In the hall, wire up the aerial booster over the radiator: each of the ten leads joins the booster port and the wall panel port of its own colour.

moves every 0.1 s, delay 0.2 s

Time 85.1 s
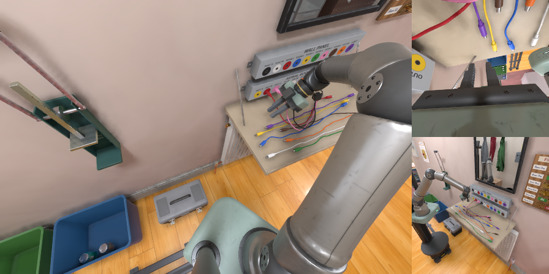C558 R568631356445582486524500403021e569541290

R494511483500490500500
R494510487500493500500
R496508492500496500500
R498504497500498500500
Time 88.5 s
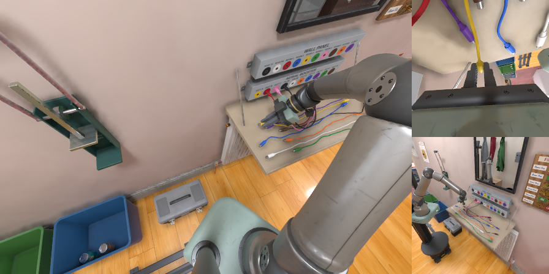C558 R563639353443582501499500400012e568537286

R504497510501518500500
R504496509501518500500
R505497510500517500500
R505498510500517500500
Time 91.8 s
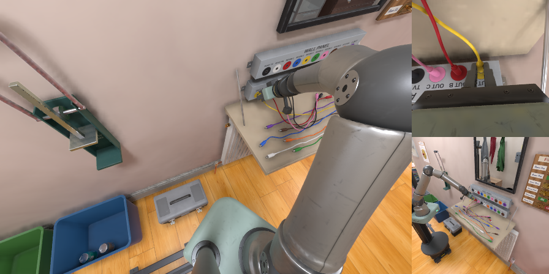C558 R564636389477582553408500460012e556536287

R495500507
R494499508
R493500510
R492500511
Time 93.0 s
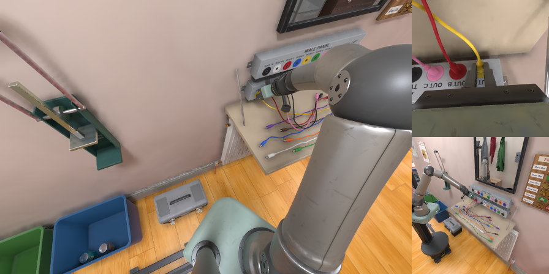C558 R564636390477582553408500460012e555537288

R500499499500500500510
R500499499500500500509
hold
hold
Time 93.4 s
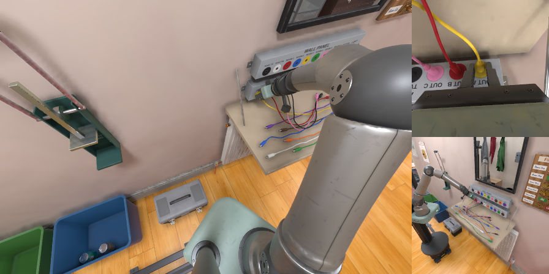C558 R564636390477582553408500460021e555536288

R502497499500501500500
R505490497500502500500
R512486495500505500500
R522485496500509500500
R532486497500513500500
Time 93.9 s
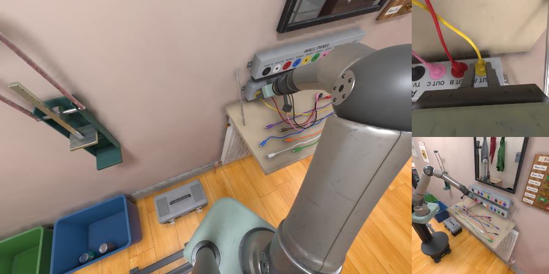C558 R566633389479582553407500463021e555535285

R539489497500515500500e498498497
R544493496500517500500e499500500
R546496496500518500500e502501502
R548498495500517500500e504502504
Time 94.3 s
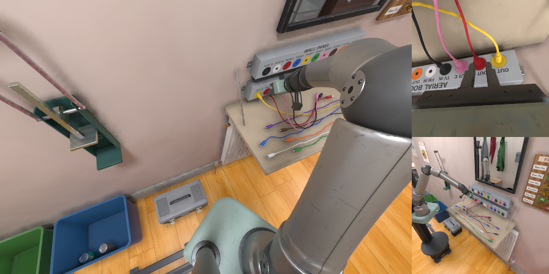C558 R580627388490582557402500482021e555534284

R548499495500517500500e504504506
R548500494500518500500e503505507
R547500493500518500500e503506508
R547501492500517500500e503507510
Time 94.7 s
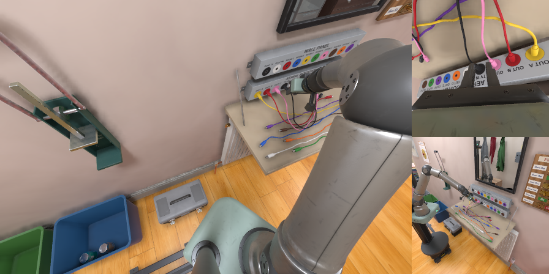C558 R601627386505582557400500509021e556535286

R548501492500517500500
R548502492500518499500
R548503490500518499500
R547503490500517500500
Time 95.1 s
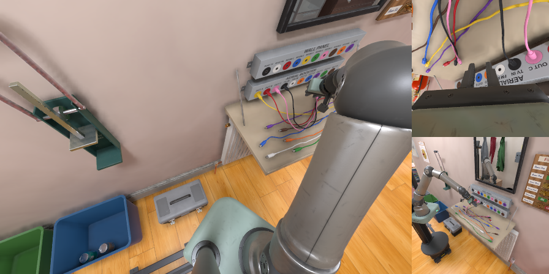C558 R623627383519582554406499535021e558539291

R548503489500517500500
R547503489500518500500
R547503489500518499500e506521521
R548505489500517499500e508524522
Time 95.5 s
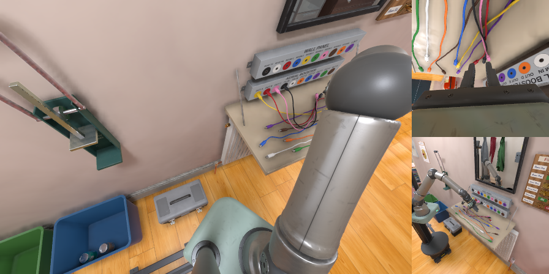C558 R644628379533582547419499558021e561545298

R547506489500517500500
R547507488500518500500
R545508488500517500500
R542510490500515499500
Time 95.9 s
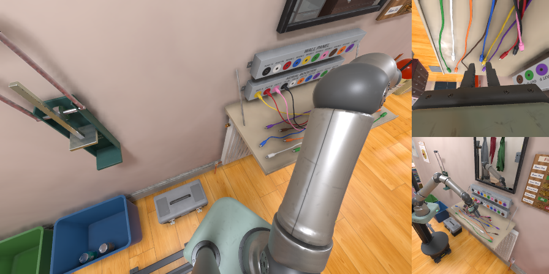C558 R665630374544582536438500578021e567557308

R536511492500513499500
R527512495500510500500
R519510497500507500500
R511507498
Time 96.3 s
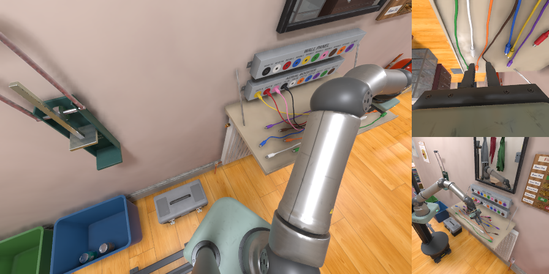C558 R682635370551582525456500590021e575568313

R503503500500501500500
hold
hold
hold
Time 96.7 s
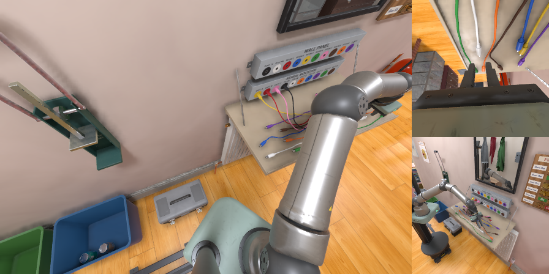C558 R686638370552582523461500592021e577571314

R502505500
R504511501500501500500
R507517502
R507521503500502500500
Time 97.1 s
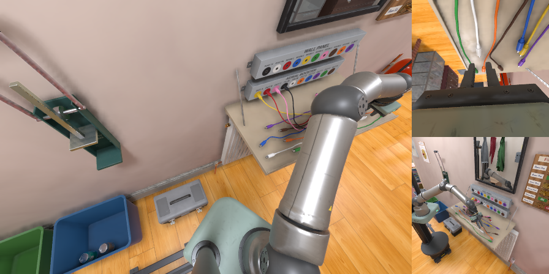C558 R687640370552582522461500592021e578573315

R505522502
R502520502e501513505
R501514500
R500510500
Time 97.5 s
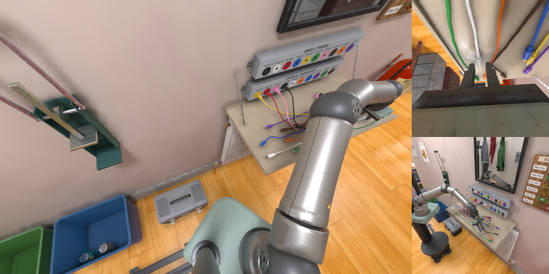C558 R689649371553582521463500593021e581579317

R500505500
R500502500
hold
R500501500500500500479
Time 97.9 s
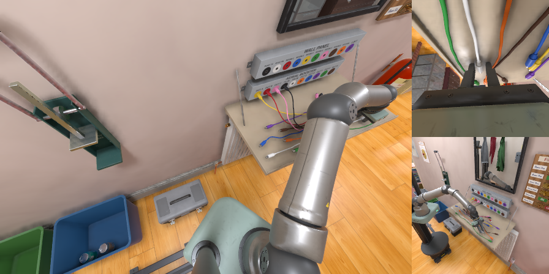C558 R689651371553582521463500593021e581580317

hold
hold
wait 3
R501493500500499500500
R502484501500497500500
